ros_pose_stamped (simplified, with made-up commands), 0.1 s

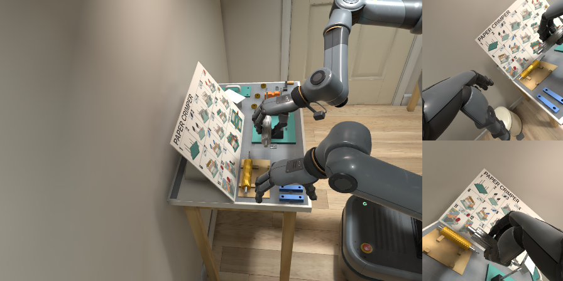R 573 172 953, 28 4 -96, 95 14 28, 25, tips 17 26 123, 25 66 125, 6 67 125, -14 67 121. L 479 427 998, 0 -1 -100, -100 -1 0, 96, tips 17 13 122, 29 -106 123, 6 -107 125, -18 -107 121. Base. Camera 443 868 1609, 31 -65 -69, -94 -30 -14
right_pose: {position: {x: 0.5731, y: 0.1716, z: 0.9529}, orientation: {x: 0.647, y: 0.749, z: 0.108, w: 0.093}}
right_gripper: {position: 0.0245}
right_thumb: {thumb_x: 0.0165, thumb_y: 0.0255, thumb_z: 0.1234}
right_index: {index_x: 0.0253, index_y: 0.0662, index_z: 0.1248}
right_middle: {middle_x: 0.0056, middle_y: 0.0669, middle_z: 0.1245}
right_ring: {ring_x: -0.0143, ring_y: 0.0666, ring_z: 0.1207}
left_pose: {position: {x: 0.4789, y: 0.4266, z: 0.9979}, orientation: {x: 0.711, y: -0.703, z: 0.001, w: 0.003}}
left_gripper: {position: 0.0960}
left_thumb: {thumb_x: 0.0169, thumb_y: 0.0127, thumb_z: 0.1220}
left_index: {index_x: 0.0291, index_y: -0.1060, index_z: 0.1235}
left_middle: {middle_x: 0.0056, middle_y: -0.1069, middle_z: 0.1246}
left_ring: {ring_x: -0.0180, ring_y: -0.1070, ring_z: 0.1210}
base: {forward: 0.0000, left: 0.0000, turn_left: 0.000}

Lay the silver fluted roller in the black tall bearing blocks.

right_pose: {position: {x: 0.5737, y: 0.1242, z: 0.9787}, orientation: {x: 0.648, y: 0.749, z: 0.104, w: 0.091}}
right_gripper: {position: 0.0098}
right_thumb: {thumb_x: 0.0185, thumb_y: 0.0453, thumb_z: 0.1175}
right_index: {index_x: 0.0243, index_y: 0.0550, index_z: 0.1215}
right_middle: {middle_x: 0.0056, middle_y: 0.0611, middle_z: 0.1225}
right_ring: {ring_x: -0.0144, ring_y: 0.0649, ring_z: 0.1205}
left_pose: {position: {x: 0.4785, y: 0.4266, z: 0.9977}, orientation: {x: 0.711, y: -0.703, z: 0.001, w: 0.002}}
